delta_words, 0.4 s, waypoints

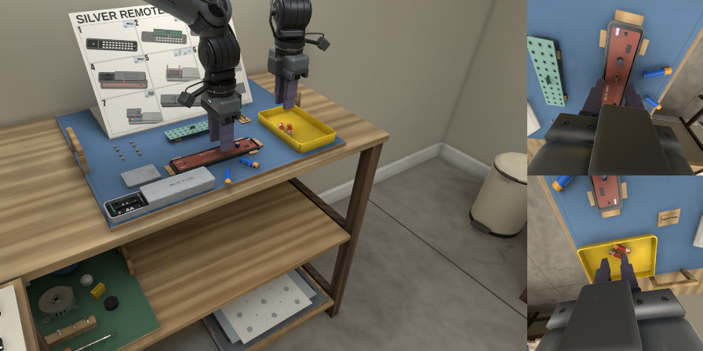R 68 416 866, 0 100 0, -56 0 83, 22. L -80 479 773, -1 100 0, 56 1 -83, 41. Base. Camera 530, 2 60 80, 100 -4 0

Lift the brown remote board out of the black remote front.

R right 1 tipaway 0 L right 36 up 8 away 25 tipaway 0 close 10 B500500500
